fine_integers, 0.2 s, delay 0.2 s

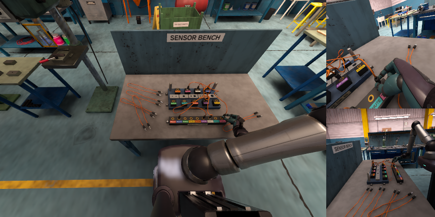R 385 -292 75, 69 41 -60, 51 -86 0, 3, tips 15 34 124, 16 59 126, 7 45 64, -10 43 57, -22 42 52. Base. Head 0 57. Camera 10 152 763, 54 0 -84, 0 -100 0
38513,-29244,7469,-25272,-6970,-12580,323,1484,3372,12423,1563,5873,12582,683,4517,6357,-987,4259,5670,-2204,4177,5168,0,0,0,0,10002

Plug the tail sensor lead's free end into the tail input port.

38527,-29266,6649,-24974,-6875,-12977,0,1523,4174,12200,1659,4994,12296,679,4519,6371,-977,4342,5674,-2175,4174,5186,-2,5,0,0,10002
